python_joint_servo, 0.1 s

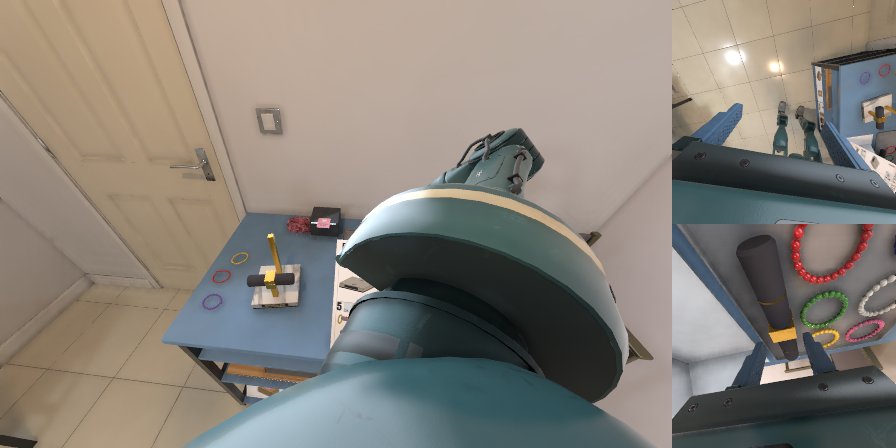R joints 72 100 -123 94 -107 67 -20, 102 -620 68, -46 -20 -86, 40 -92 0, 52. L joints 110 32 -80 68 99 -115 40, 527 218 500, 0 0 -100, 0 -100 0, 110. Torso joints 486. Base. Head -59 40. Camera 73 -73 644, 39 -66 -64, -86 -51 0
right.servo_j([1.261, 1.741, -2.155, 1.646, -1.859, 1.161, -0.343])
right.gripper.move(0.052)
left.servo_j([1.920, 0.554, -1.397, 1.186, 1.727, -2.009, 0.694])
left.gripper.move(0.110)
torso.move(0.486)
base.move(0.000, 0.000, 0.000)
head.move(-1.034, 0.691)

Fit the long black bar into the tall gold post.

right.servo_j([1.255, 1.730, -2.165, 1.635, -1.855, 1.144, -0.341])
left.servo_j([1.920, 0.553, -1.397, 1.185, 1.727, -2.009, 0.694])
head.move(-1.031, 0.691)
